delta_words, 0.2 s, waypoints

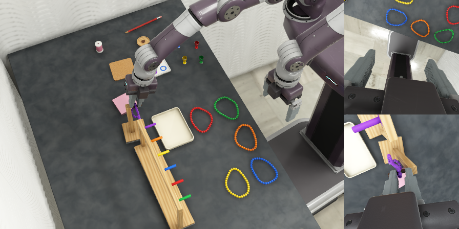R -162 1387 903, -26 96 -7, -93 -27 -25, 15. L 274 1224 783, 0 100 0, -53 0 85, 94. Camera 1579, -2 85 52, 100 3 0

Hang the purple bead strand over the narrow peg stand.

R right 0 open 6 L right 0 tipaway 0
